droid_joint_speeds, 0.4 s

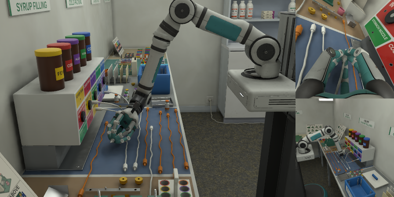R joints 6 58 103 101 63 -51, 650 159 856, 40 84 -37, 81 -51 -29, 8, tips 0 -12 146, 12 -3 145, 7 10 146, -7 10 146, -11 -4 145. Torso joints 697. Base. Camera 496 1192 1375, 2 -94 -33, -100 -2 -2

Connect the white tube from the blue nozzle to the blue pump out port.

[0.00, -0.08, 0.04, -0.02, -0.01, 0.04, 0.86, 0.000, 0.000, 0.000, 0.000, 0.000, 0.000, 0.000, 0.000, 0.000, 0.000, 0.000, 0.000, 0.000, 0.000, 0.000, 0.000, 0.000, 0.000, 0.000]
